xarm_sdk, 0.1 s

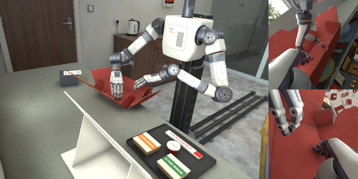R 550 -44 817, 1 1 -100, 47 88 1, 90, tips 15 -6 124, 21 99 125, 4 100 125, -13 100 122, -27 98 106. L 424 42 844, 28 -20 -94, -76 55 -34, 96, tips 15 10 123, 21 -103 125, 4 -103 125, -12 -104 122, -28 -103 103. Base. Camera 1162 823 1366, -58 -69 -44, -78 62 6
right.set_servo_cartesian([550.1, -43.9, 816.8, 179.3, 0.6, 151.9])
right.set_gripper_position(799)
right.move_thumb(15.0, -5.5, 124.1)
right.move_index(20.7, 99.5, 125.2)
right.move_middle(3.8, 99.8, 125.0)
right.move_ring(-12.8, 99.6, 121.5)
right.move_little(-27.4, 98.1, 105.6)
left.set_servo_cartesian([424.1, 42.3, 843.7, -159.9, -0.1, -125.9])
left.set_gripper_position(850)
left.move_thumb(14.8, 9.8, 123.4)
left.move_index(20.8, -103.2, 125.1)
left.move_middle(4.0, -103.3, 124.9)
left.move_ring(-12.4, -103.5, 121.9)
left.move_little(-28.2, -102.6, 103.3)
base.move(0.0, 0.0, 0.0)

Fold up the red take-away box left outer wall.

right.set_servo_cartesian([550.9, -44.0, 816.0, 179.3, 0.5, 151.9])
right.set_gripper_position(797)
right.move_thumb(15.2, -5.2, 124.2)
right.move_index(20.6, 98.8, 125.2)
right.move_middle(3.7, 99.8, 125.1)
right.move_ring(-12.8, 99.3, 121.5)
right.move_little(-27.5, 99.3, 105.4)
left.set_servo_cartesian([461.4, 49.9, 851.7, -160.2, -0.2, -117.3])
left.move_thumb(14.7, 9.6, 124.2)
left.move_index(20.9, -103.1, 125.2)
left.move_middle(4.0, -103.1, 124.9)
left.move_little(-27.9, -102.8, 103.1)
